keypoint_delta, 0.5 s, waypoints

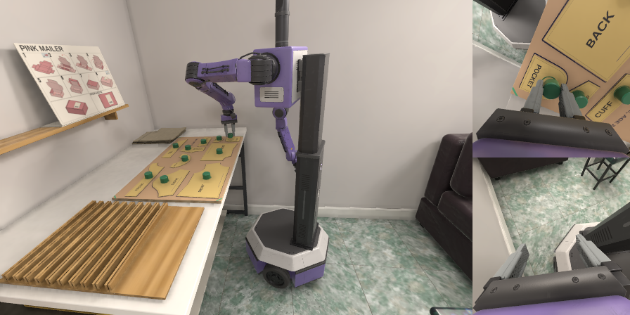R 458 820 1369, 52 75 -41, -42 -19 -89, 94. L -68 436 1331, 0 100 -1, -98 0 -17, 33. Base. Camera 1286, -3 41 91, 100 7 0

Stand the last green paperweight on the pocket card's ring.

R500500500 L501513504531500508466500497 B500500500
